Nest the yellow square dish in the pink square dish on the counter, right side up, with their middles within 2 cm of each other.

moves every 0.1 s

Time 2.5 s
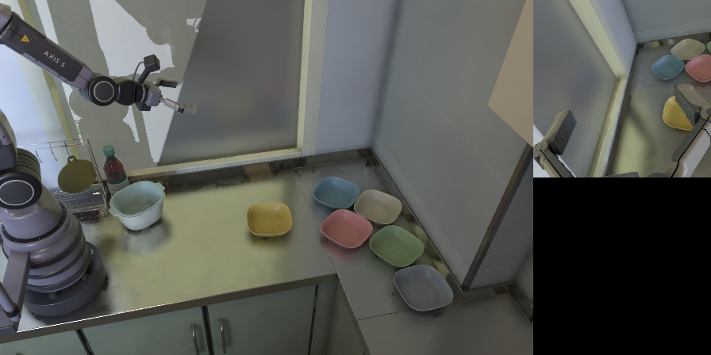C541 R458636476574541553553512416092

R500500500500500500460
R504505498500501501460
R510513494499502503460
R517522489499502506460
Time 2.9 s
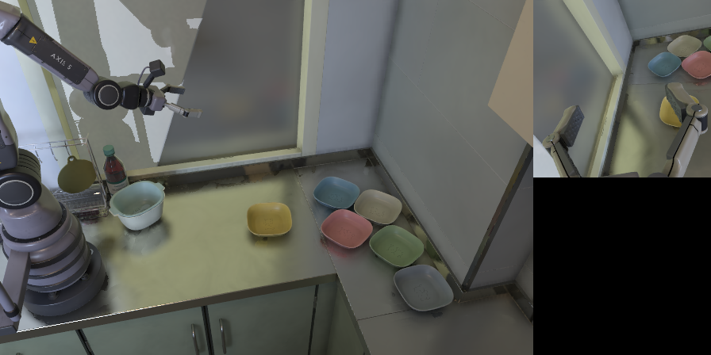C541 R460639474574543552552512415080

R523529486499503508460
R528534484500504509460
R530538483501504510460
R530539483501503509500
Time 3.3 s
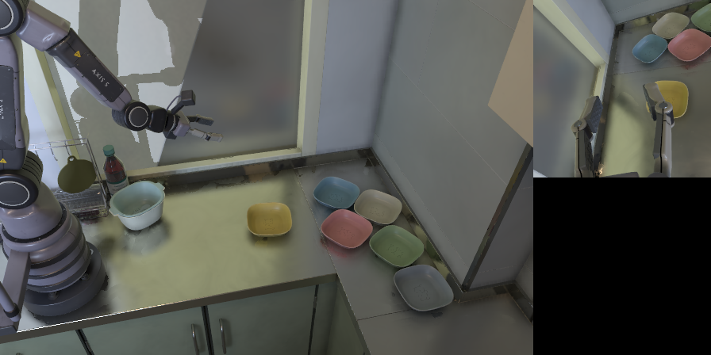C541 R473656467569553548545520413039

R531540482502502509500
R530539483503502508500
R530540483503502507500
R530539484504501506500
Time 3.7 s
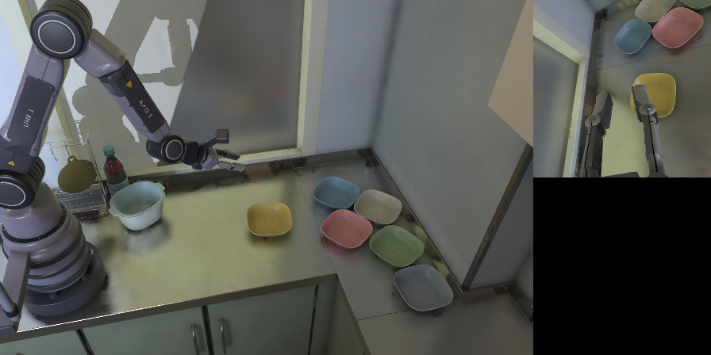C541 R485671460565559549540528413022

R530540484505501506500
R530541485504500505500
R529540486504500504500
R529542487505500503500
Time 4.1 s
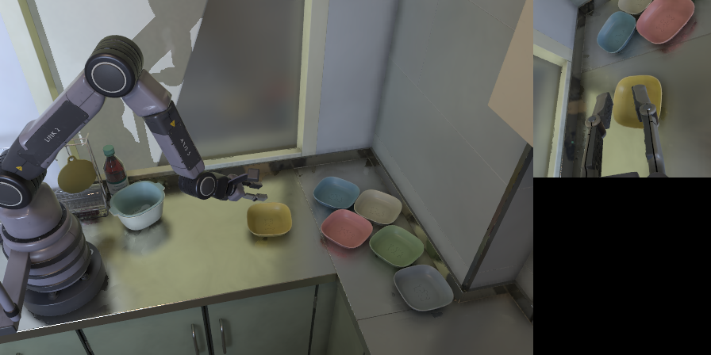C541 R499691453560560553537538415022

R528543489505500502500
R526542492504499501500
R524541495504499500500
R519536499503500499500
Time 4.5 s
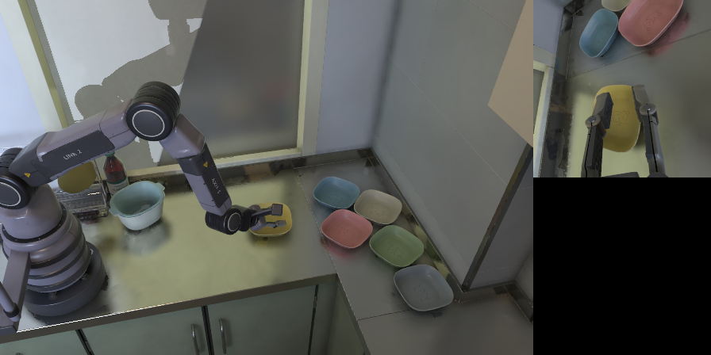C541 R510709450558557558538544419022

R512529503
R506517504500500499500
R502507502
hold
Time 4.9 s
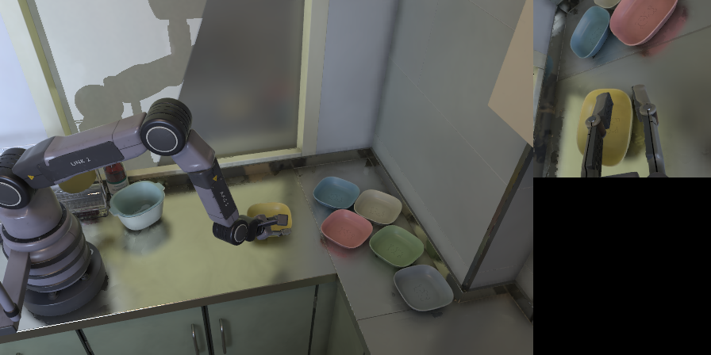C541 R512716451559556558538544419022

hold
R500501501
R500508505
R500517510
R500524515500501500500
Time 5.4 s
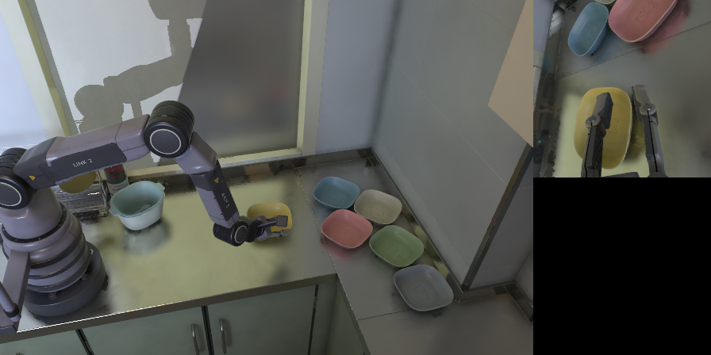C541 R512719454559556558538544419022

R501529517
R502527516
R502523514
R501517510
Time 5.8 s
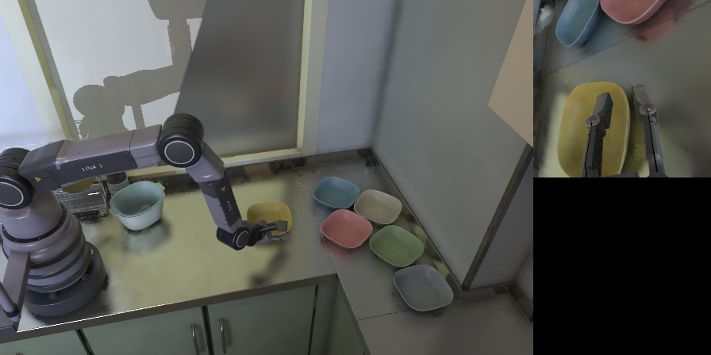C541 R513731460559556557538544418022

R501512507
R501506504
R500502501
hold
hold
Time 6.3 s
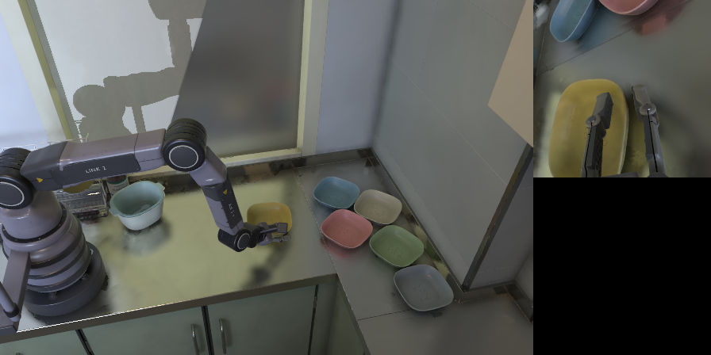C541 R513734462560556557538544418022

R500500500500500500478
hold
hold
hold
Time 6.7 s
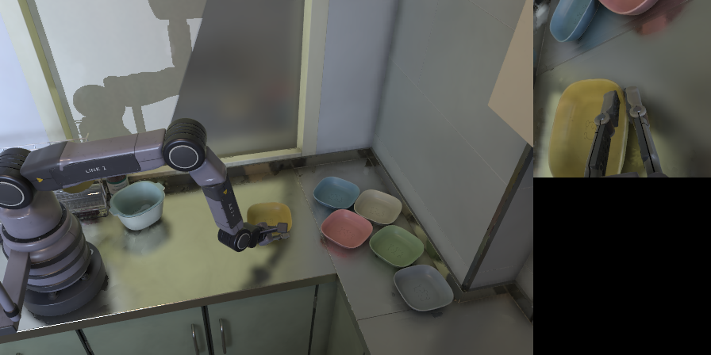C541 R513734462560556557538544418004

hold
hold
hold
hold
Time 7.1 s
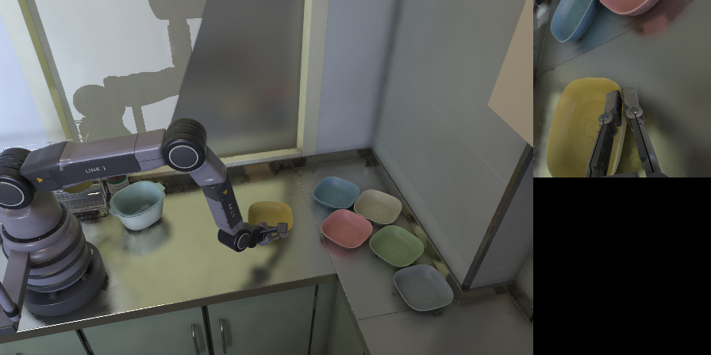C541 R513734462559556558538544418002

R500496500
R500489499500501500500
R502479499500504500500
R505471499500508500500
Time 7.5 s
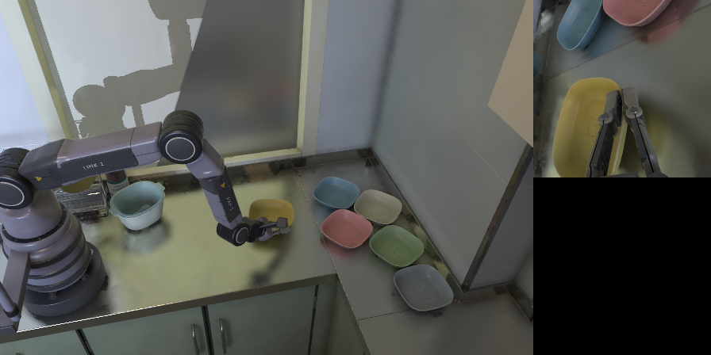C541 R514728462562556555534544417002

R510470499500512500500
R518475497500516500500
R524483495500518500500
R528491494500518500500
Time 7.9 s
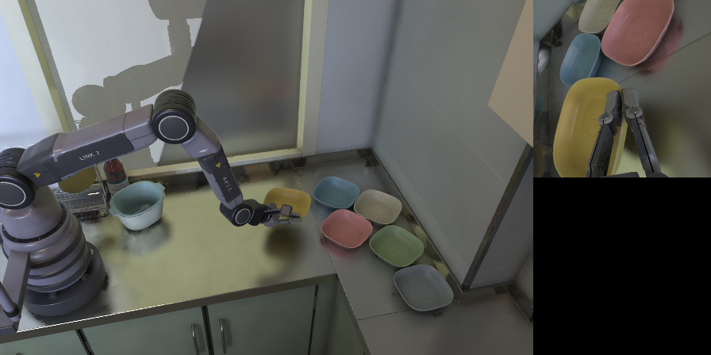C541 R522718460573556539514543411002

R530496493500519500500
R530500494499518500500
R530502494499517500500
R530503494500516500500
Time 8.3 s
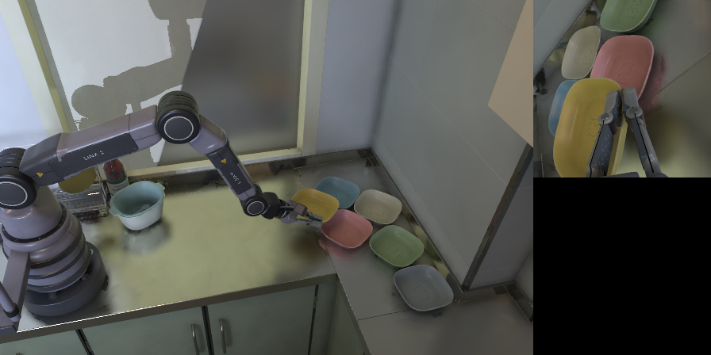C541 R535718457580557517490542410002

R528503494500514500500
R525503494500511500500
R517502496500506500500
R508500499
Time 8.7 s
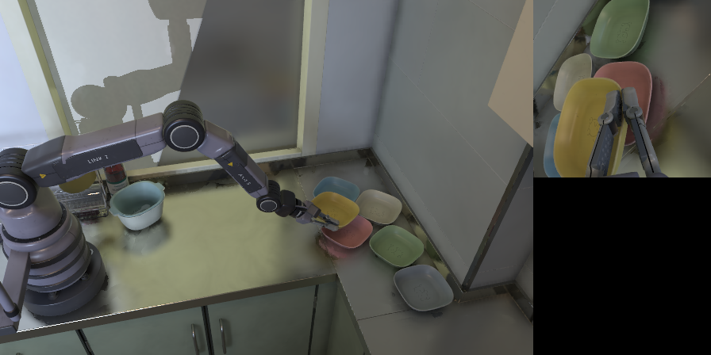C541 R544720456582557507478542412002

R502500500500501499500
hold
hold
hold
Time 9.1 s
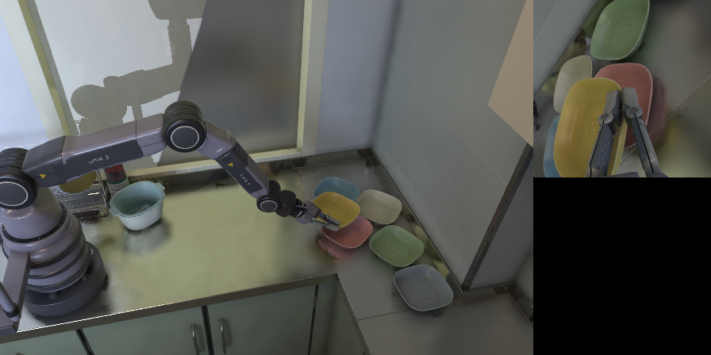C541 R545720456582556506478542412002

R507500495
R514501490500500498500
R518508488500500497500
R518516488499500496500
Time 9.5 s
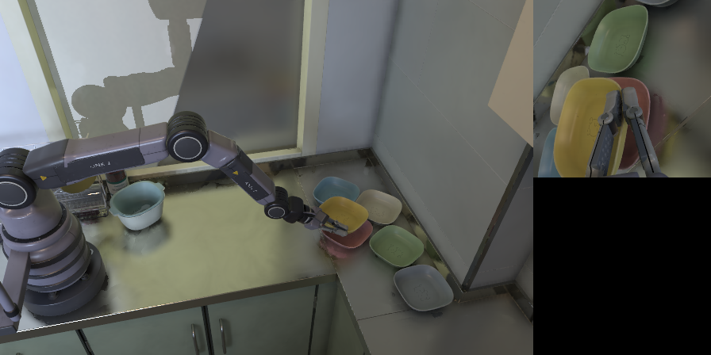C541 R551722452584554506479543412002

R512519492
R505518497500500498500
R501515499
R500511500
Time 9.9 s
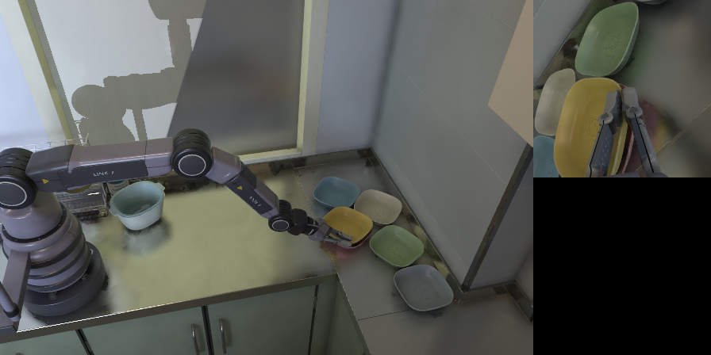C541 R553729450585552506480543412002

R500506500
hold
hold
hold
R500500500500500500516
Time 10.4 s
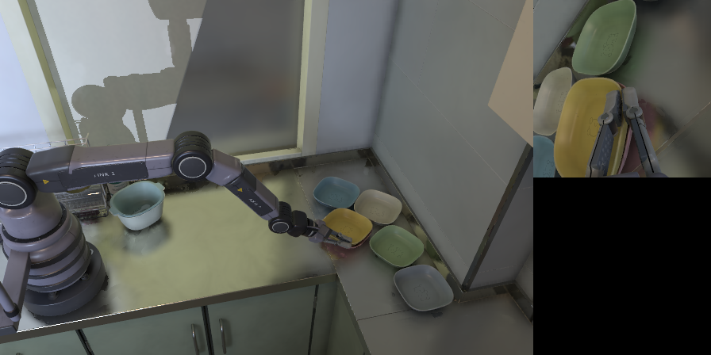C541 R553730450585552506480543412002

hold
hold
hold
hold
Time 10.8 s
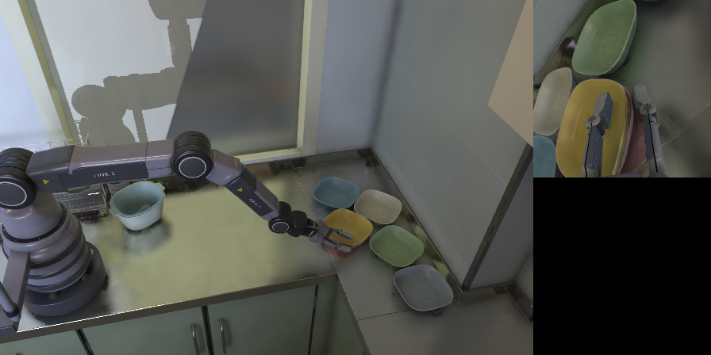C541 R553730450585552506480543412022

hold
R498496499
R495490497
R491483494
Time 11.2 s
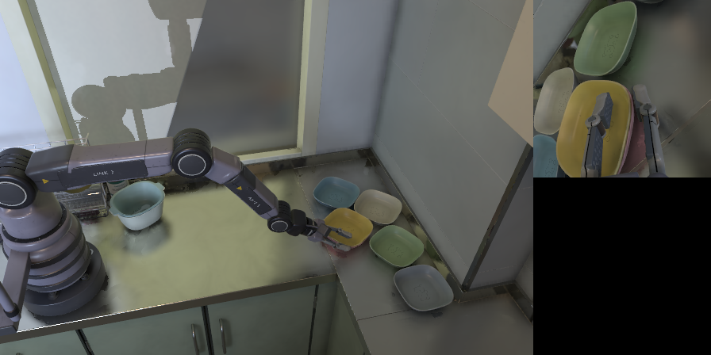C541 R552728450585552506480543412022

R487476492
R482470491
R477466492
R475465492
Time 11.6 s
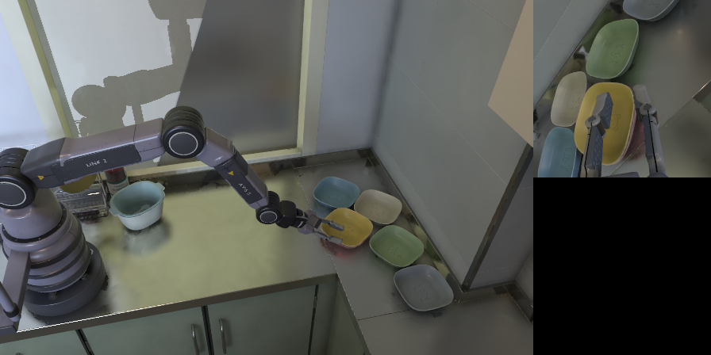C541 R546718446585552506480543412022

R475467493
R478472495
R483479497
R489487498
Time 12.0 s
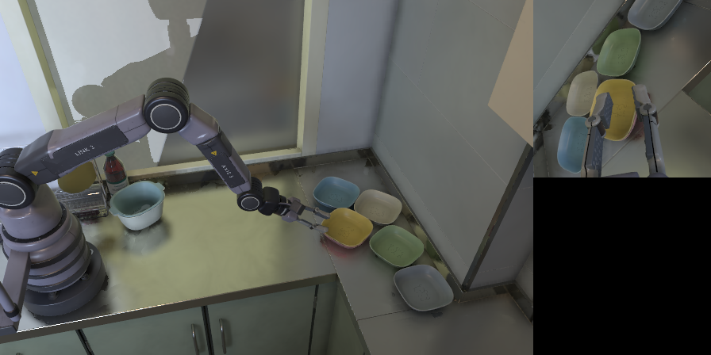C541 R535704444585552506480543412022

R495495499
hold
hold
hold
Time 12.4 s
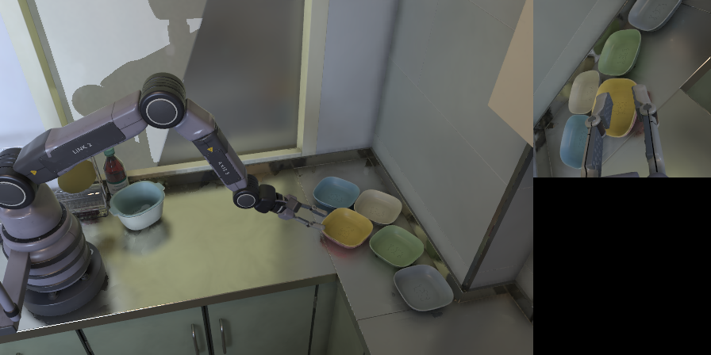C541 R534702444585552506480543412022

hold
hold
hold
hold
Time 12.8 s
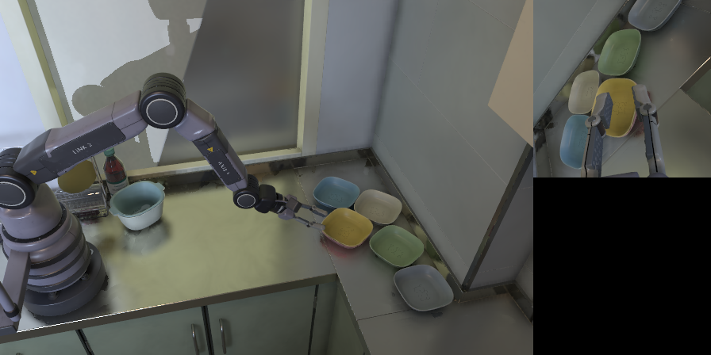C541 R534702444585552506480543412022

hold
hold
hold
hold
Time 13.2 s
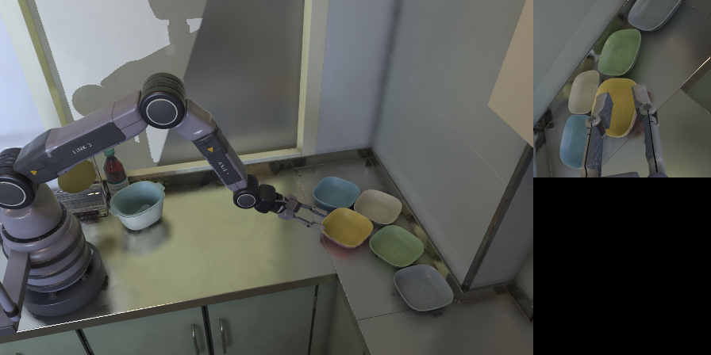C541 R534702444585552506480543412022

done
